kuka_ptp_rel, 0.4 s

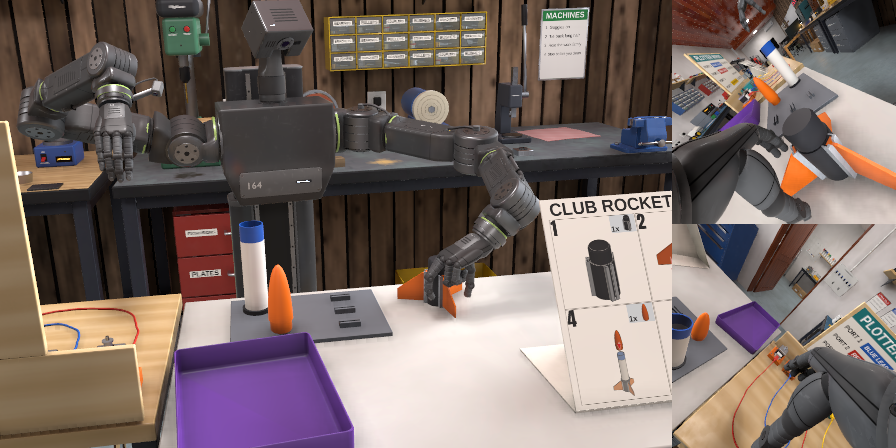R joints 156 75 -124 119 -87 81 -138, 440 -316 287, 0 0 -100, 100 0 0, 81, tips 13 -10 103, 18 89 104, 3 90 105, -11 90 102, -24 88 86. L joints 85 45 -94 60 136 -71 -81, 588 237 42, -1 -15 -99, -9 99 -15, 64, tips 12 -1 105, 20 -77 106, 5 -78 106, -8 -34 55, -18 -34 49. Torso joints 610. Base. Camera 1682 -209 533, -94 20 -29, 22 97 -3

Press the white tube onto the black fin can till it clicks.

R: PTP_REL {A1 0.00, A2 -0.06, A3 0.02, A4 -0.07, A5 0.05, A6 0.01, A7 -0.02}
L: PTP_REL {A1 9.16, A2 0.95, A3 -0.08, A4 2.51, A5 0.37, A6 -4.81, A7 7.71}
L: GRIP(63.3)
